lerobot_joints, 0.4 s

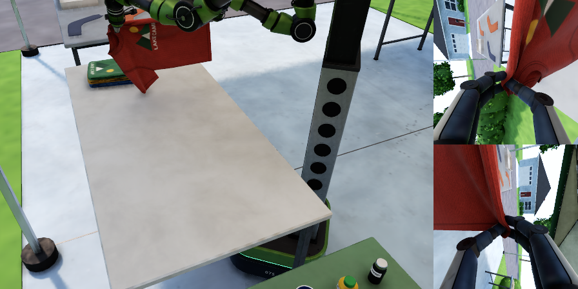R joints -12 -11 129 -31 -98 51, 491 -316 367, 63 -74 -25, 17 -18 97, 0, tips 0 -8 144, 12 4 146, -12 3 145. L joints -13 47 54 12 -86 -36, 811 -44 369, 55 -66 -51, -33 39 -86, 0, tips 0 7 144, 12 -7 146, -12 -7 146. Torso joints 779. Base. Camera -55 1268 912, 24 -75 -62, -95 -30 0
{"right_j1.pos": -11.6, "right_j2.pos": -11.3, "right_j3.pos": 129.1, "right_j4.pos": -31.1, "right_j5.pos": -97.6, "right_j6.pos": 51.0, "right_grip.pos": 0, "right_thumb_x.pos": 0.0, "right_thumb_y.pos": -8.1, "right_thumb_z.pos": 143.7, "right_index_x.pos": 11.5, "right_index_y.pos": 4.0, "right_index_z.pos": 146.4, "right_middle_x.pos": -11.5, "right_middle_y.pos": 3.4, "right_middle_z.pos": 145.5, "left_j1.pos": -13.0, "left_j2.pos": 47.1, "left_j3.pos": 54.5, "left_j4.pos": 11.6, "left_j5.pos": -85.8, "left_j6.pos": -36.1, "left_grip.pos": 0, "left_thumb_x.pos": 0.0, "left_thumb_y.pos": 7.4, "left_thumb_z.pos": 144.3, "left_index_x.pos": 11.5, "left_index_y.pos": -6.7, "left_index_z.pos": 146.0, "left_middle_x.pos": -11.5, "left_middle_y.pos": -6.6, "left_middle_z.pos": 145.7, "t1.pos": 778.8, "forward.pos": 0.0, "left.pos": 0.0, "turn_left.pos": 0.0}

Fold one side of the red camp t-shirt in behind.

{"right_j1.pos": -18.0, "right_j2.pos": -14.5, "right_j3.pos": 129.2, "right_j4.pos": -29.2, "right_j5.pos": -100.2, "right_j6.pos": 58.3, "right_grip.pos": 0, "right_thumb_x.pos": 0.0, "right_thumb_y.pos": 18.7, "right_thumb_z.pos": 126.4, "right_index_x.pos": 11.5, "right_index_y.pos": -19.6, "right_index_z.pos": 132.8, "right_middle_x.pos": -11.5, "right_middle_y.pos": -18.2, "right_middle_z.pos": 132.6, "left_j1.pos": -11.0, "left_j2.pos": 40.8, "left_j3.pos": 62.3, "left_j4.pos": 10.2, "left_j5.pos": -89.8, "left_j6.pos": -37.7, "left_grip.pos": 0, "left_thumb_x.pos": 0.0, "left_thumb_y.pos": -20.7, "left_thumb_z.pos": 126.7, "left_index_x.pos": 11.5, "left_index_y.pos": 16.0, "left_index_z.pos": 133.3, "left_middle_x.pos": -11.5, "left_middle_y.pos": 16.3, "left_middle_z.pos": 133.6, "t1.pos": 778.8, "forward.pos": 0.1, "left.pos": 0.0, "turn_left.pos": 0.0}
